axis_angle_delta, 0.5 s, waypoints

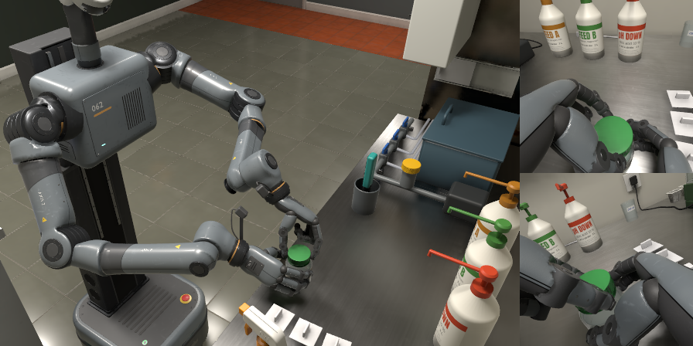R 714 -42 48, 40 76 -51, 89 -47 1, 56, tips 17 11 124, 27 83 124, 6 83 124, -15 79 121. L 714 -31 89, 23 -45 -86, -84 -54 5, 31, tips 17 -12 124, 26 -75 125, 6 -44 70, -13 -40 62. Camera 1034 -713 883, -43 67 -60, 84 54 0

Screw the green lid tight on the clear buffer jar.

right position: 0.0 0.0 0.0; rotation: 0.88 0.32 0.35 0.1; gripper: 4.1; thumb: 0.3 3.4 -0.8; index: -0.1 -1.8 -0.3; middle: 0.0 -1.1 -0.2; ring: 0.0 -0.3 -0.1
left position: 0.5 0.2 -0.1; rotation: 0.00 0.00 -1.00 40.5; gripper: 1.6; thumb: 0.1 -1.8 -0.2; index: -0.1 1.8 -0.4; middle: 0.0 0.0 -0.5; ring: 0.0 -0.1 -0.4
